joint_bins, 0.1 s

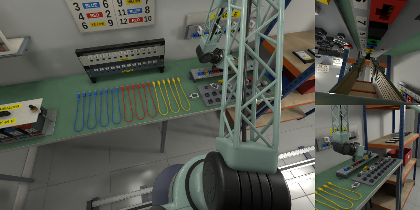R joints 19 56 116 -105 65 -9, 665 -532 933, 0 -92 -38, 100 0 0, 20. Torso joints 163. Base. Camera 48 195 1579, 53 -12 -84, -22 -98 0

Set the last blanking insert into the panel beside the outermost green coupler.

128 129 128 128 128 129 18 128 128 128 128
